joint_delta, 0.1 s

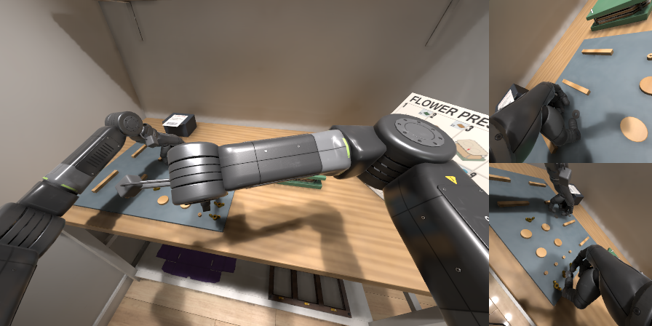R joints 112 6 -87 110 64 -93 93, 438 96 89, 2 0 -100, 99 17 2, 5, tips 18 32 106, 18 59 108, 6 45 65, -10 42 58, -22 41 52. L joints 82 39 -52 66 79 -71 -22, 676 262 21, 1 -1 -100, -77 64 -2, 17, tips 17 -25 106, 17 -70 108, 6 -43 75, -10 -40 66, -21 -39 60. Torso joints 165. Base. Head 0 30. Camera 182 2 433, 76 0 -65, 0 -100 0

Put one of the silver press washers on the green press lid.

R500500500500500500500495t499502498i500496498m500500500r500500500l501499500 L487500500500497512496501t500500500i500500500m500500500r500500500l500500500 B500500500
